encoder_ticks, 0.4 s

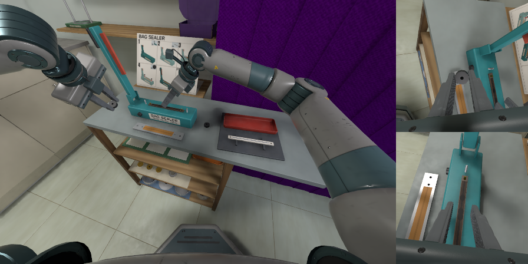R joints 86 14 -74 93 -96 67 4, 642 151 100, 17 59 -79, 96 -28 0, 36. L joints 115 63 -89 136 -98 94 -35, 529 317 169, 52 9 -85, 83 -31 47, 26. Torso joints 544. Base. Camera 135 3 448, 68 1 -74, 1 -100 0
3027,2209,1208,3105,954,2815,2098,36,3355,2760,1031,3595,938,3114,1655,26,544,0,0,2048

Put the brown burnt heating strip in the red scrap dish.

3008,2197,1198,3093,934,2796,2095,36,3355,2760,1031,3595,938,3114,1655,0,544,0,0,2048
